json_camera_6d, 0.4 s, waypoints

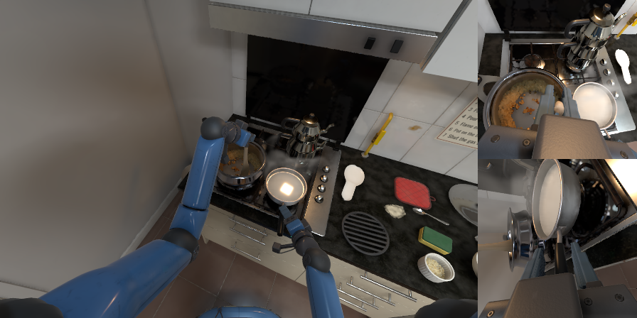R 178 207 803, -19 -39 90, 45 78 43, 42. L 39 -83 781, 48 -2 88, 77 49 -41, 14. Base. Head 0 50. Camera 911, 0 -64 -77
{"right": {"position": [0.178, 0.207, 0.803], "rotation": [0.873, -0.487, -0.027, 0.450, 0.783, 0.429], "gripper": 0.042}, "left": {"position": [0.039, -0.083, 0.781], "rotation": [0.421, -0.873, -0.247, 0.770, 0.488, -0.412], "gripper": 0.014}, "base": [0.000, 0.000, 0.000], "head": [0.001, 0.872]}

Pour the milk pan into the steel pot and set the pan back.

{"right": {"position": [0.164, 0.209, 0.814], "rotation": [0.927, -0.372, 0.039, 0.304, 0.809, 0.504], "gripper": 0.042}, "left": {"position": [0.077, -0.111, 0.804], "rotation": [0.421, -0.873, -0.248, 0.769, 0.488, -0.413], "gripper": 0.000}, "base": [0.000, 0.000, 0.000], "head": [0.004, 0.871]}
